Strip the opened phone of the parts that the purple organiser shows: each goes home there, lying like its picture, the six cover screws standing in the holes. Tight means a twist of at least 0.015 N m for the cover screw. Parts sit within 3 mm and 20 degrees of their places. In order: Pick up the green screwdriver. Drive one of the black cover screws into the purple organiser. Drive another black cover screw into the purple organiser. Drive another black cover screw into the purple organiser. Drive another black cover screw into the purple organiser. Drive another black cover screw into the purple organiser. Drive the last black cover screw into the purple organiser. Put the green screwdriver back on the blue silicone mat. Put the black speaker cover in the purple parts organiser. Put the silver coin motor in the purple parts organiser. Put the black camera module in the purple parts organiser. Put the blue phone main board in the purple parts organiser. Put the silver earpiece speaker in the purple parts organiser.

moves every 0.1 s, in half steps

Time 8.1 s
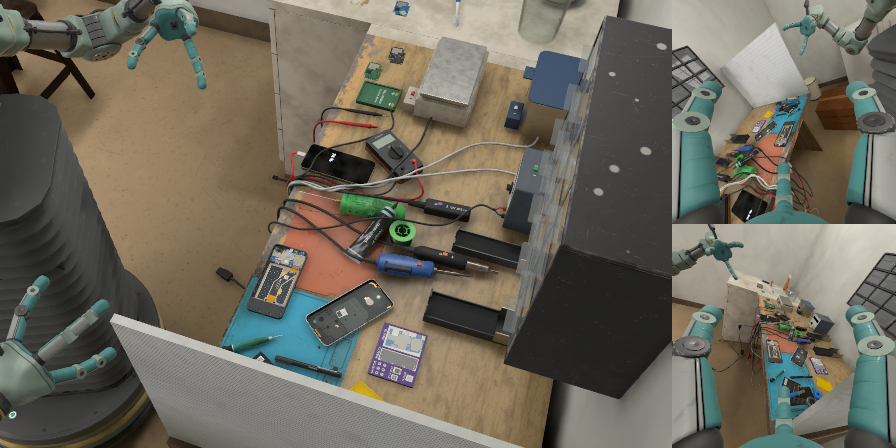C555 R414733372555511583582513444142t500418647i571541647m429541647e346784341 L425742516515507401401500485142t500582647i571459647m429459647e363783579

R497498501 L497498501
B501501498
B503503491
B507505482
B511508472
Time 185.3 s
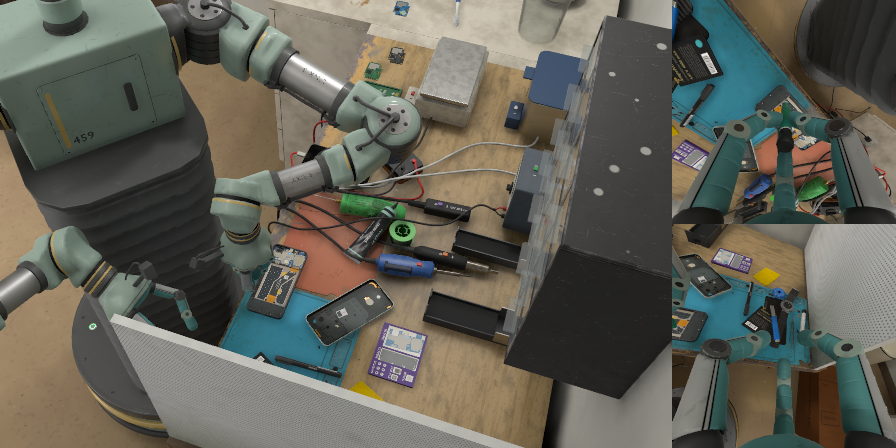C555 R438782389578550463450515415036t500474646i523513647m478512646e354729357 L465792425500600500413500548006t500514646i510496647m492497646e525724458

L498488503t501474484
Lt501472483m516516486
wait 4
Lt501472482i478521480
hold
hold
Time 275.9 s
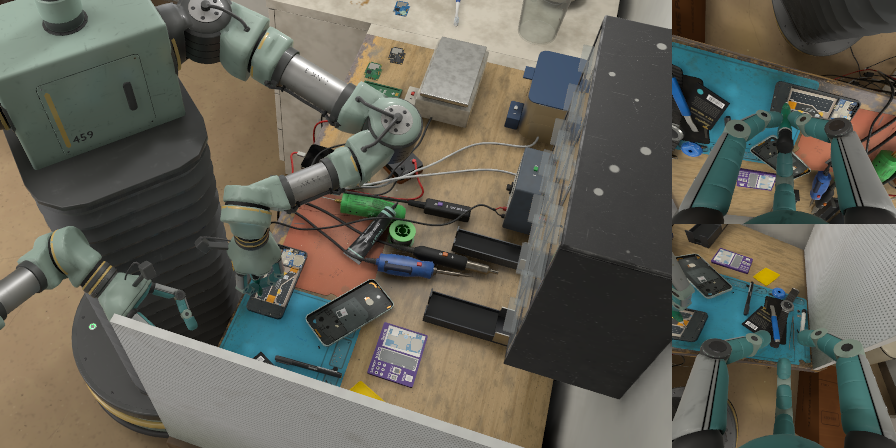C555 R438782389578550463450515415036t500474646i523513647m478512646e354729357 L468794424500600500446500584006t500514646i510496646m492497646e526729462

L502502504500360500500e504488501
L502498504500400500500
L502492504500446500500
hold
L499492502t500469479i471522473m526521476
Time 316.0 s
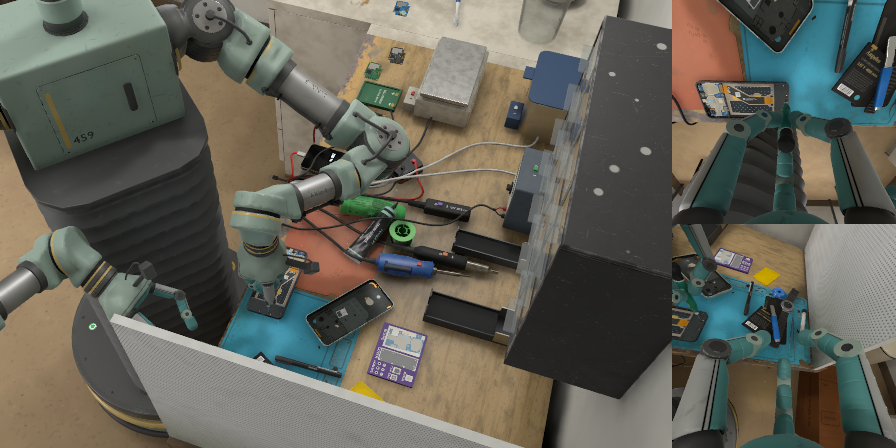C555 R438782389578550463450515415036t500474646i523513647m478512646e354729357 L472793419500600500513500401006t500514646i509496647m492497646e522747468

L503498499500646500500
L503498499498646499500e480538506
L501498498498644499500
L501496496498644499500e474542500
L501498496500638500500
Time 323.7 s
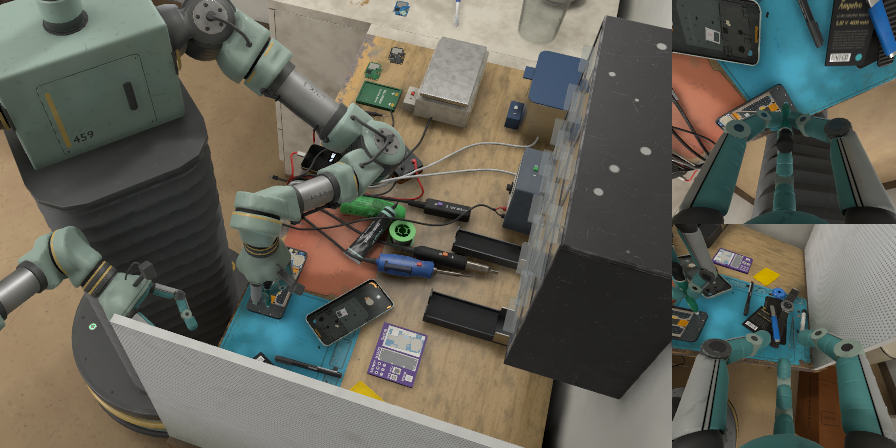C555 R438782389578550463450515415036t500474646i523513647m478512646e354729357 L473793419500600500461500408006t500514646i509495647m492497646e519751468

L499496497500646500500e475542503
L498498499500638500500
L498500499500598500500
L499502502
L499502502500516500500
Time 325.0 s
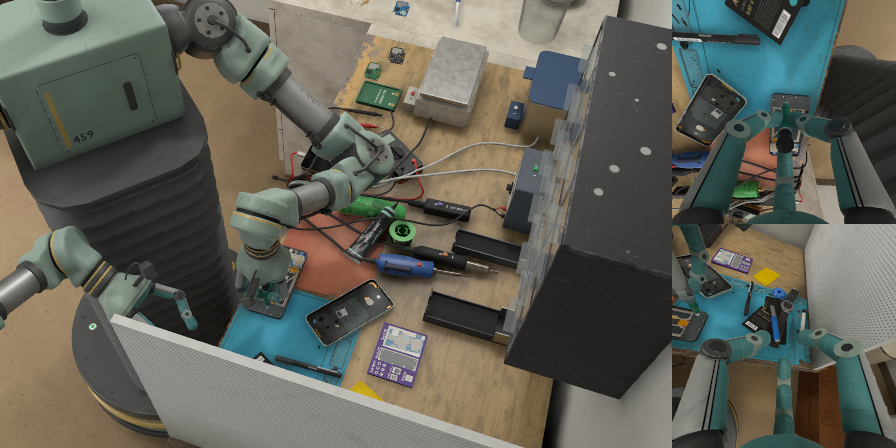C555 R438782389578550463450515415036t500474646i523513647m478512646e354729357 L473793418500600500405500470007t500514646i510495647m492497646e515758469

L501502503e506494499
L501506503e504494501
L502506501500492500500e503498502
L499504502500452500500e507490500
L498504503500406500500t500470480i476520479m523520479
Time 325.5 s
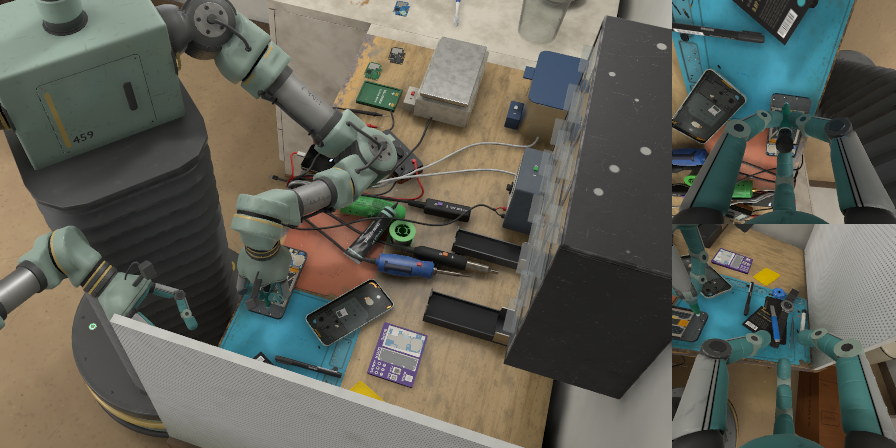C555 R438782389578550463450515415036t500474646i523513647m478512646e354729357 L473794418500600500410500457006t500514646i510495647m492497646e517756469

L497504505500370500500t500468478i472522475m526521476
L498504506500358500500t500466476i469523471m529522472e517470499
L497504508500354500500
L496504507500354500500e512476496
L494504506500352500500e512474493
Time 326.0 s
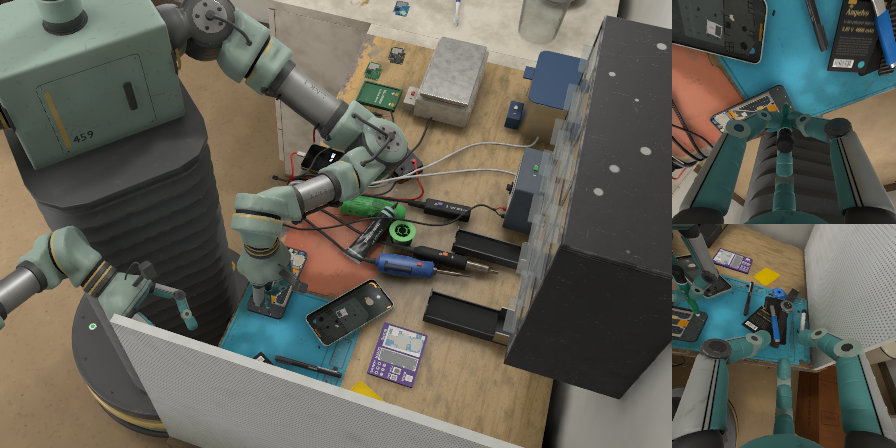C555 R438782389578550463450515415036t500474646i523513647m478512646e354729357 L473794419500600500479500402006t500514646i510495647m492497646e521749468

L493504503500352500500e510476492
L493504503502352501500
L494504501502352501500
L494504501502352501500e507478490
L494504501500352500500
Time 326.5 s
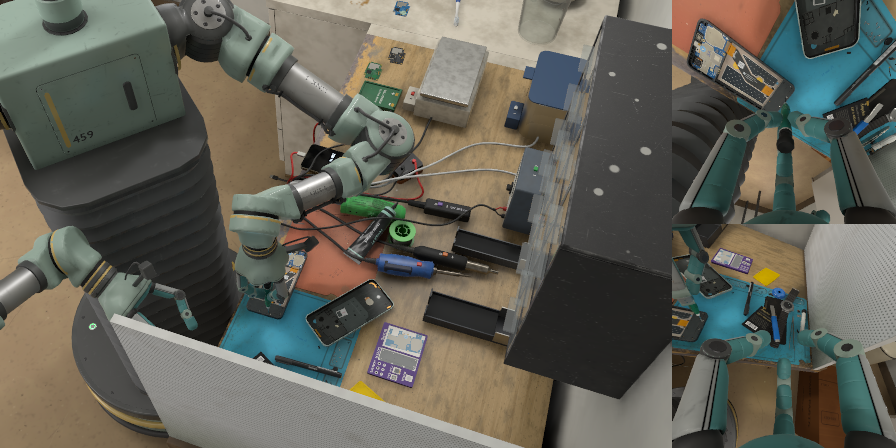C555 R438782389578550463450515415036t500474646i523513647m478512646e354729357 L472794419500600500582500443006t500514646i510495647m492497646e523742466

L496504499500354500500
L496504499500354500500e504480491
L497504498500352500500
L497504498500352500500
L498504499500352500500e504484493
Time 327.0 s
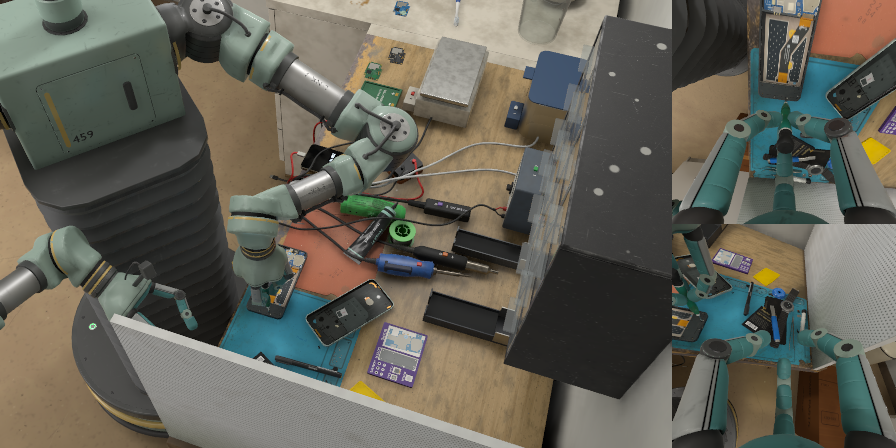C555 R438782389578550463450515415036t500474646i523513647m478512646e354729357 L471794418500600500590500545006t500514646i510495647m492497646e525737464

L498504499500354500500
L501504498500352500500
L501504498499352502500
L503504499499352502500e504484498
L502504501499352502500
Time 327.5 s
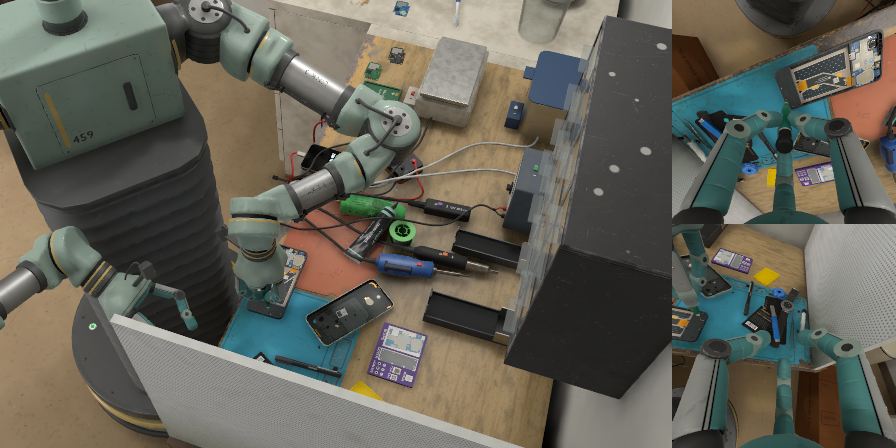C555 R438782389578550463450515415036t500474646i523513647m478512646e354729357 L472794418500600500515500599006t500514646i510495647m492497646e526731462

L503504502500352500500
L503504502500352500500e502486497
L503504502500354500500
L503504502500362500500
L502498504500400500500
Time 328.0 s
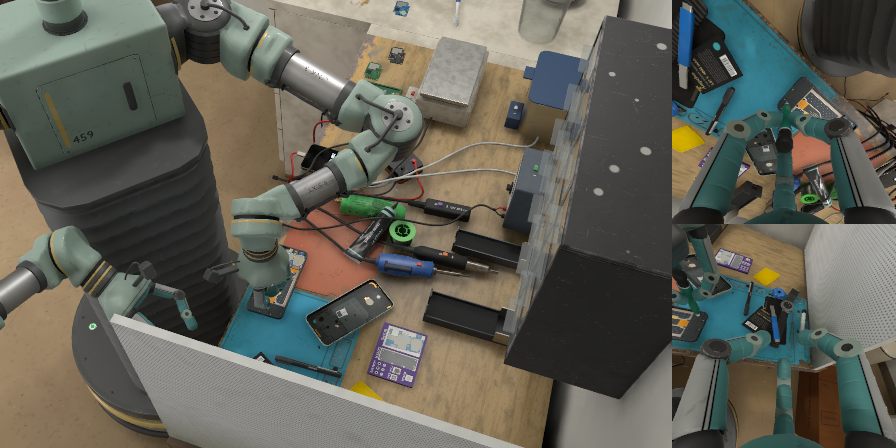C555 R438782389578550463450515415036t500474646i523513647m478512646e354729357 L472794418500600500421500561006t500514646i510495647m492497646e526727461

L502492504
L499492504
L498492503500496500500t500468478i472522474m526522475
Lt500473483i479519482m519519483
Lt500474484
hold
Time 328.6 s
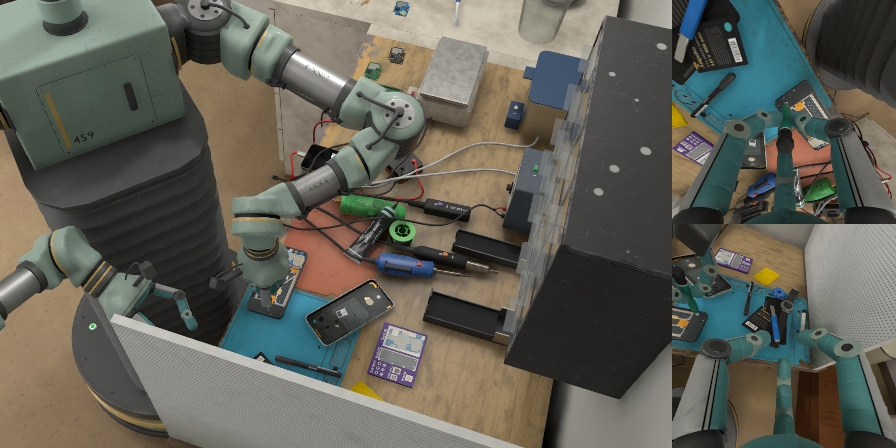C555 R438782389578550463450515415036t500474646i523513647m478512646e354729357 L473793418500600500409500541006t500514646i510495647m492497646e527725461

L500498500500508500500t500472482m519518483
L498496499500548500500
L497494501500594500500e498518503
L494494501500628500500
L493496503500642500500t500471481i477519481m521519482
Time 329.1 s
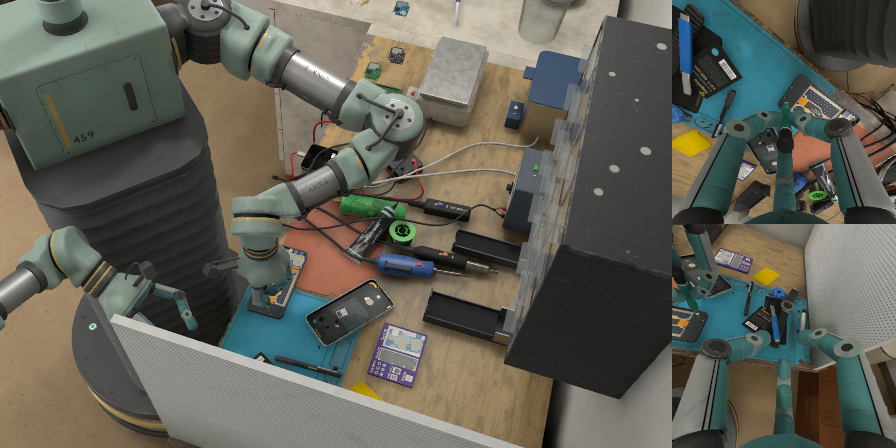C555 R438782389578550463450515415036t500474646i523513647m478512646e354729357 L472793418500600500434500575007t500514646i510495647m492497646e526727461

L493498503500644500500t500468478i474521476m524521477
L494496501500646500500t500466476i471522473m527522474e493528503
L495498504500646500500i469523471m529522472
L495498504500646500500
L497498505500646500500e493532507
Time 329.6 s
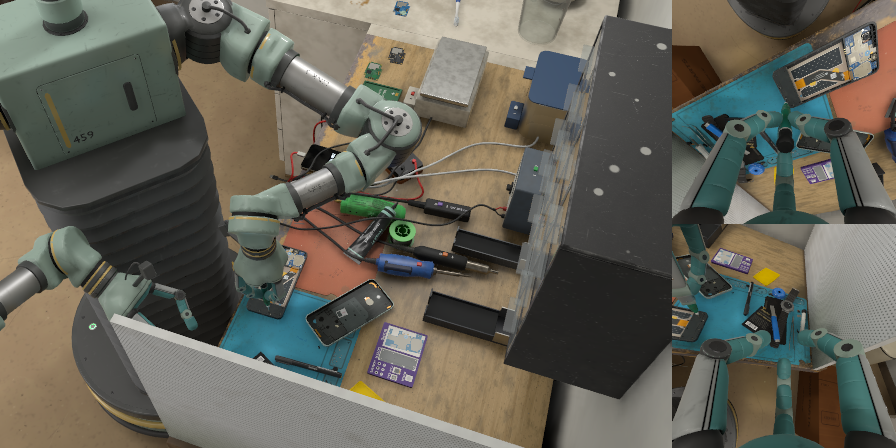C555 R438782389578550463450515415036t500474646i523513647m478512646e354729357 L472793418500600500533500594006t500514646i509495647m492497646e526732462

L497498505500646500500
L497498505500646500500
L497498505500646500500
L498496506500646500500e493528507
L500498507500646500500
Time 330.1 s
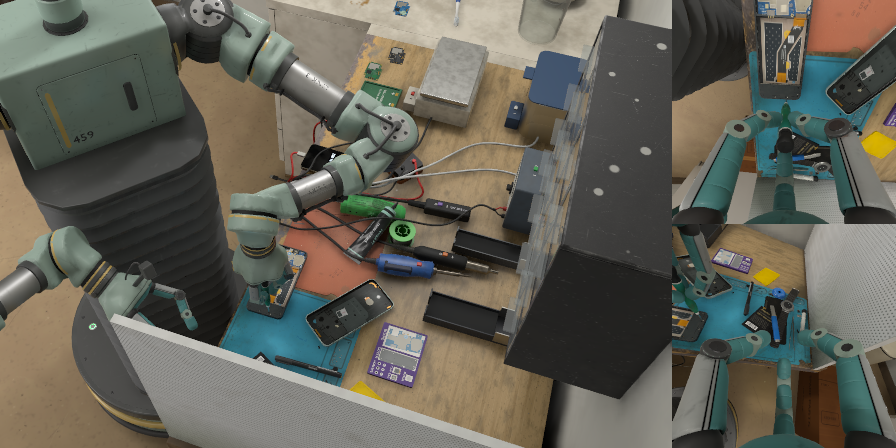C555 R438782389578550463450515415036t500474646i523513647m478512646e354729357 L471793419500600500596500527006t500514646i509495647m492497646e524737464

L501498506500646500500
L502498504500646500500e491532511
L502496504500646500500
L502496504500646500500
L503498502498646499500e486536510
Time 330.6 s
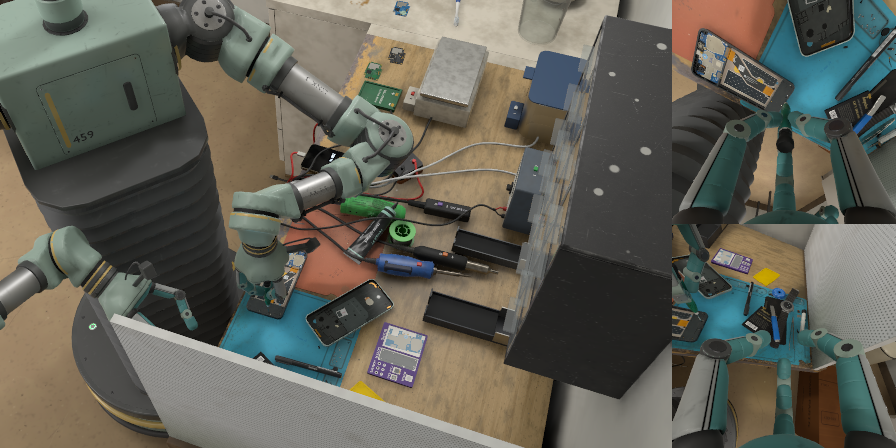C555 R438782389578550463450515415036t500474646i523513647m478512646e354729357 L472793419500600500562500422006t500514646i509495647m492497646e523744466

L502498501498646499500
L503498499500646500500e481542507
L503498499500646500500
L503498499500646500500
L501498498500646500500e479538503
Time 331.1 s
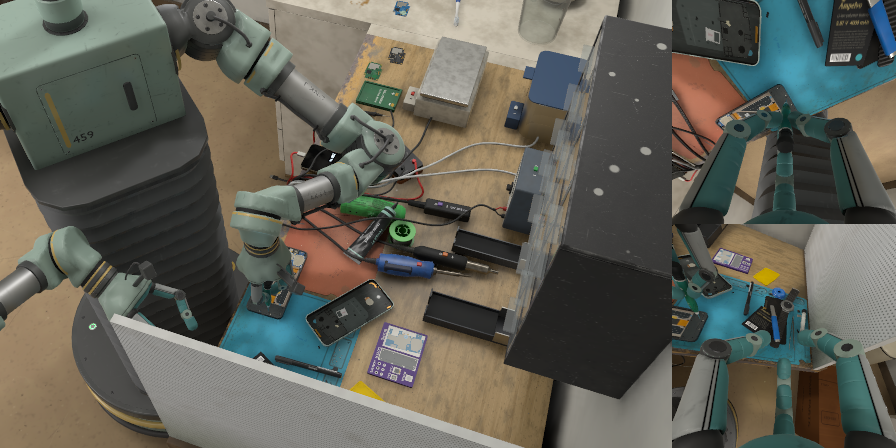C555 R438782389578550463450515415036t500474646i523513647m478512646e354729357 L473793419500600500471500404006t500514646i509495647m492497646e519751468

L499496497500646500500
L499498497500638500500
L498500499500598500500
L500502500
L499502502
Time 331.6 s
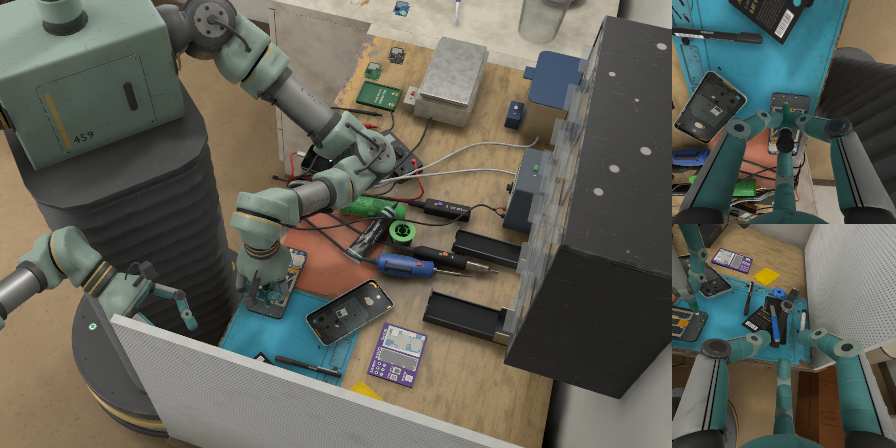C555 R438782389578550463450515415036t500474646i523513647m478512646e354729357 L473793418500600500405500469006t500514646i509495647m492497646e516757468

L499500502498502499500t500471481i475521478m523520479
Lt500474484i480519483m519518484
Lm519518483
Lt500473483
Lt500471481
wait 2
Lt500472482i479519482
L499500502e503496499
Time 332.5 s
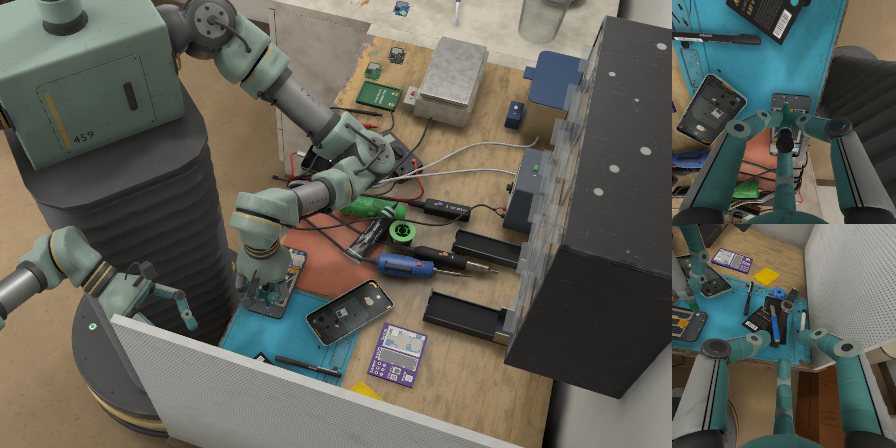C555 R438782389578550463450515415036t500474646i523513647m478512646e354729357 L473793418500600500405500469007t500514646i510495647m492497646e516758469

L499504502e504496501
L499506502500492500500e504494501
L498506503500452500500e509488501
L498504506500406500500t500470480i476520479m523520479
L498504506502372501500t500468477i472522474m526521475e517474499
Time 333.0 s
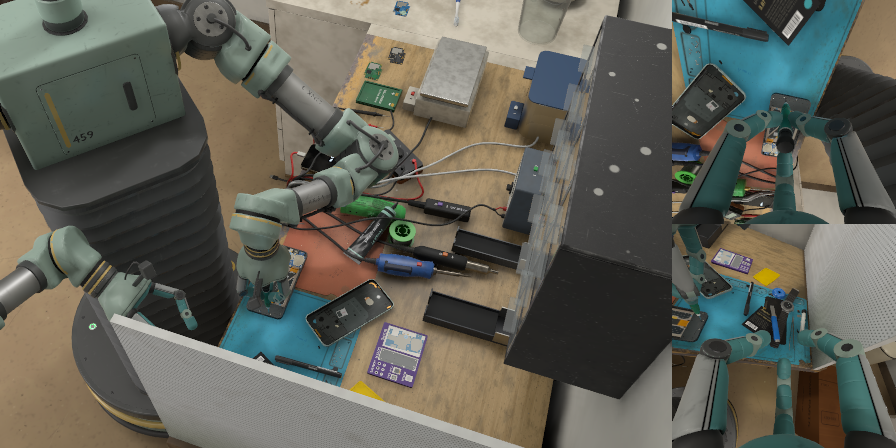C555 R438782389578550463450515415036t500474646i523513647m478512646e354729357 L473794419501600500414500450006t500514646i510495647m492497646e518754469

L498504506502358501500t500466475i469523470m529522471
L496504507502354501500t500466476
L496504507500352500500e514474497
L494504506500352500500e513478499
L494504506500352500500e509478497
